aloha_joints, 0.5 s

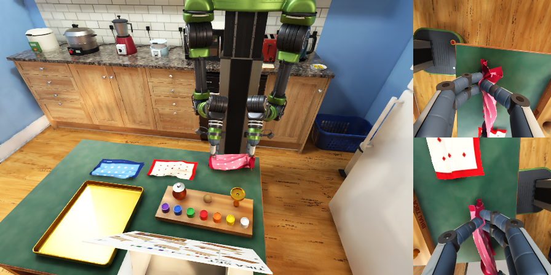R joints -23 1 126 -15 -90 -162, 468 -91 884, 0 -1 -100, -100 1 0, 0, tips 0 -6 146, 12 4 146, -12 3 148. L joints -26 -1 128 -17 -91 -159, 446 75 884, 0 0 -100, 100 1 0, 0, tips 0 5 141, 12 -7 145, -12 -7 144. Torso joints 561. Base. Camera 1145 -21 1534, -77 -12 -63, -15 99 0
[-0.458, -0.009, 2.240, -0.290, -1.586, -2.777, 0.00, 0.000, 0.005, 0.141, 0.012, -0.007, 0.145, -0.012, -0.007, 0.144, -0.397, 0.026, 2.198, -0.264, -1.567, -2.826, 0.00, 0.000, -0.006, 0.146, 0.012, 0.004, 0.146, -0.012, 0.003, 0.148, 0.561, 0.000, 0.000, 0.000]

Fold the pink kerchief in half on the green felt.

[-0.419, 0.042, 2.164, -0.267, -1.554, -2.801, 0.00, 0.000, -0.012, 0.132, 0.012, 0.009, 0.137, -0.012, 0.009, 0.136, -0.378, 0.051, 2.142, -0.253, -1.533, -2.832, 0.00, 0.000, 0.022, 0.128, 0.012, -0.016, 0.135, -0.012, -0.020, 0.134, 0.561, 0.000, 0.000, 0.000]
